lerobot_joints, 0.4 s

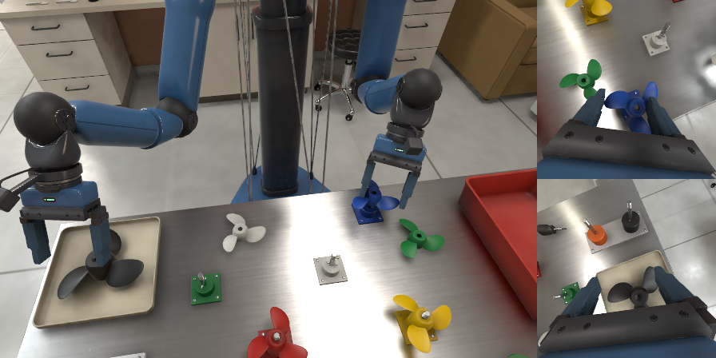R joints 31 25 107 11 -103 165, 576 -467 143, 51 -10 -86, -19 -98 0, 94. L joints -8 1 128 11 -101 162, 488 116 78, 43 -25 -87, -51 -86 0, 72. Torso joints 656. Camera 883 -176 631, -65 8 -75, 14 99 -1
{"right_j1.pos": 31.0, "right_j2.pos": 25.1, "right_j3.pos": 107.4, "right_j4.pos": 10.6, "right_j5.pos": -102.8, "right_j6.pos": 165.0, "right_grip.pos": 100, "left_j1.pos": -7.9, "left_j2.pos": 1.4, "left_j3.pos": 128.1, "left_j4.pos": 11.2, "left_j5.pos": -101.3, "left_j6.pos": 162.2, "left_grip.pos": 76, "t1.pos": 655.7}

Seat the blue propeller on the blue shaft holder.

{"right_j1.pos": 31.0, "right_j2.pos": 25.1, "right_j3.pos": 107.5, "right_j4.pos": 10.6, "right_j5.pos": -102.8, "right_j6.pos": 164.9, "right_grip.pos": 100, "left_j1.pos": -7.9, "left_j2.pos": 0.4, "left_j3.pos": 127.1, "left_j4.pos": 11.2, "left_j5.pos": -99.5, "left_j6.pos": 161.7, "left_grip.pos": 68, "t1.pos": 655.7}
